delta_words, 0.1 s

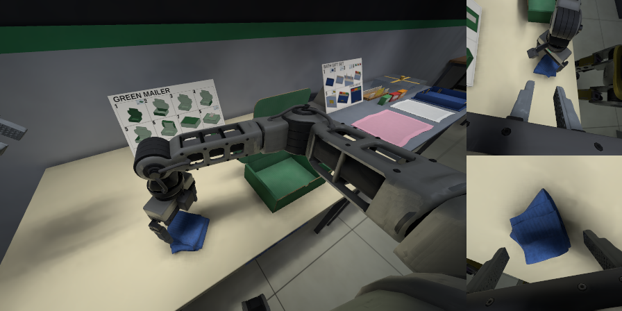R -137 395 202, 0 100 0, 32 0 95, 110. L -316 123 174, 59 79 18, 29 0 -96, 30. Base. Camera 1280, 0 66 75, 100 0 0

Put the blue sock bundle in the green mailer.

R down 33 near 6 ccw 4 L right 0 B500500500
